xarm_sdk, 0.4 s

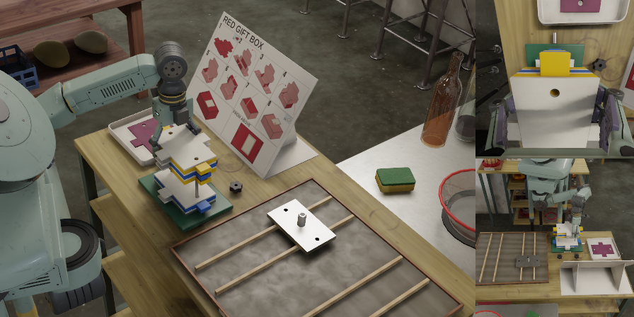R 514 329 134, 0 0 -100, 95 32 0, 89. Base. Camera 275 -860 1126, 24 72 -65, 95 -30 3
arm.set_servo_cartesian([513.5, 329.0, 133.9, -179.8, 0.1, 108.5])
arm.set_gripper_position(633)
base.move(0.0, 0.0, 0.0)

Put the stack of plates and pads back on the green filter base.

arm.set_servo_cartesian([512.8, 328.0, 101.5, -179.8, 0.5, 108.0])
arm.set_gripper_position(493)
